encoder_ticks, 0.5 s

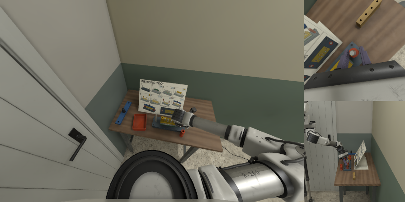R joints 87 97 -117 134 -137 73 108, 608 -219 80, 35 -38 -86, -74 -68 -1, 32. Torso joints 604. Base. Head 0 49. Camera 248 0 707, 66 0 -75, 0 -100 0
3040,3148,717,3577,486,2874,3278,32,604,0,0,2048,2049,2603

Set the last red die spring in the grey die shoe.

3050,3170,749,3592,522,2878,3268,40,604,0,0,2048,2049,2603
